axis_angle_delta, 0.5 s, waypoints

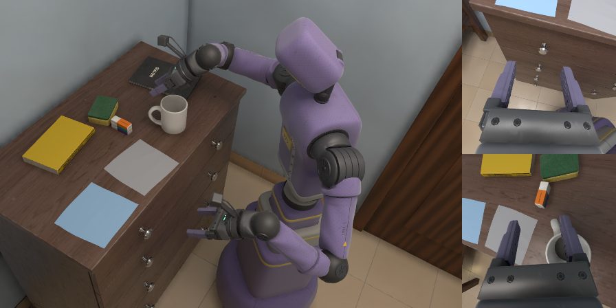R 427 -230 330, 74 -18 -65, -39 -90 -19, 50. L 399 162 239, 72 -50 -48, -58 -81 -3, 56. Camera 576 683 1136, -27 -60 -75, -95 28 12

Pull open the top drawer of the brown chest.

right position: 7.0 2.1 -4.2; rotation: -0.37 0.26 -0.89 23.9
left position: 7.6 -7.1 -16.2; rotation: -0.26 -0.09 -0.96 10.0
